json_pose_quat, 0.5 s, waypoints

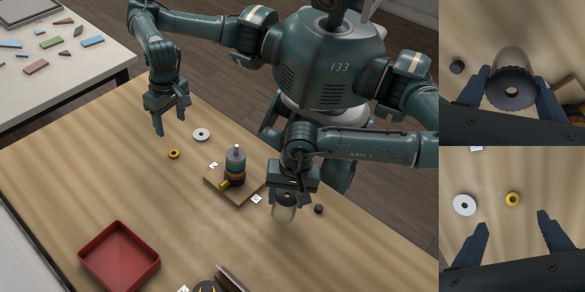R 409 -258 947, 0 1 -100, 99 -14 -1, 66. L 425 85 886, 0 -1 -100, 39 -92 1, 57. Base. Camera 943 215 1639, -57 -35 -74, -53 85 1
{"right": {"position": [0.409, -0.258, 0.947], "rotation": [0.005, -0.754, -0.657, -0.002], "gripper": 0.066}, "left": {"position": [0.425, 0.085, 0.886], "rotation": [0.004, 0.980, 0.198, -0.002], "gripper": 0.057}, "base": [0.000, 0.000, 0.000]}

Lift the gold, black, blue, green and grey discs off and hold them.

{"right": {"position": [0.409, -0.257, 0.945], "rotation": [0.014, -0.759, -0.650, -0.018]}, "left": {"position": [0.425, 0.085, 0.897], "gripper": 0.070}}
